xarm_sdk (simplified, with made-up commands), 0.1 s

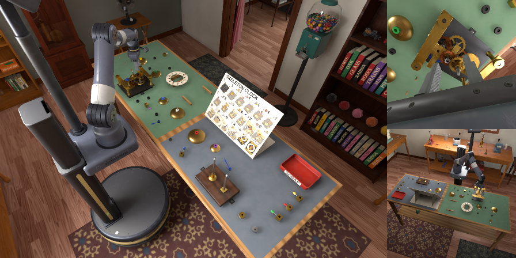R 449 401 176, 0 0 -100, -61 -79 0, 43. Base. Camera -60 -873 1099, 39 51 -77, 79 -61 -1
arm.set_servo_cartesian([448.9, 401.1, 175.6, 179.9, 0.1, -37.5])
arm.set_gripper_position(331)
base.move(0.0, 0.0, 0.0)

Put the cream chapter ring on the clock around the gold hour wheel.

arm.set_servo_cartesian([479.5, 383.2, 165.8, 179.8, 0.1, -47.0])
base.move(0.0, 0.1, 0.0)
